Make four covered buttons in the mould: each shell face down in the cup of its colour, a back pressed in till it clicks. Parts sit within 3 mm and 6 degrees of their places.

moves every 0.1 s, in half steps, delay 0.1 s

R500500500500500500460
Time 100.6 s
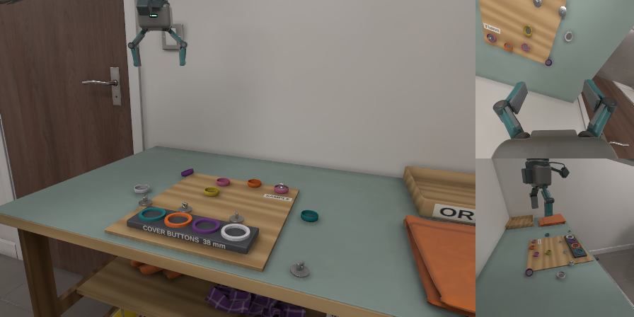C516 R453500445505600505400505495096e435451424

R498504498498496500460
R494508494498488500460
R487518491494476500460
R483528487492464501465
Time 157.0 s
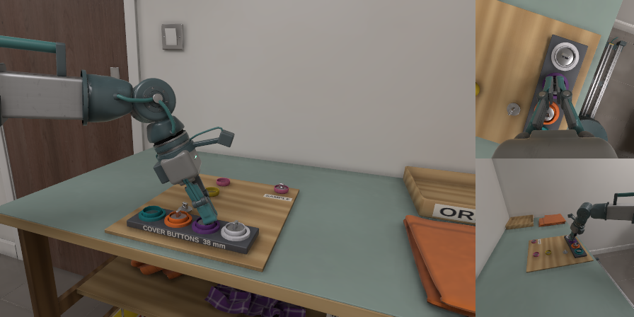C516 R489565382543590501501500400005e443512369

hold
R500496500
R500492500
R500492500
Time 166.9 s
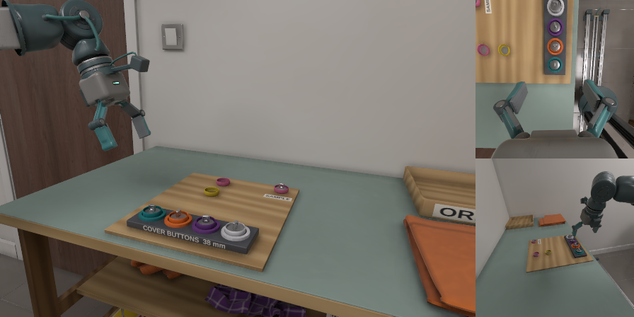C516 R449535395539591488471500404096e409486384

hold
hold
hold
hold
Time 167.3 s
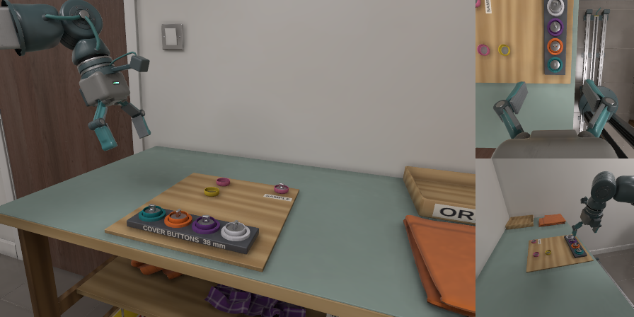C516 R449535395539591488471500404096e409486384

hold
hold
hold
hold
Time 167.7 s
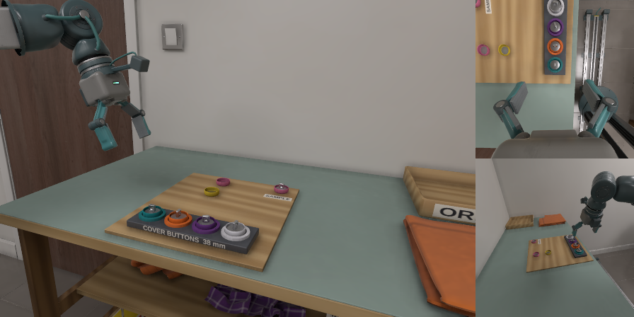C516 R449535395539591488471500404096e409486384

done
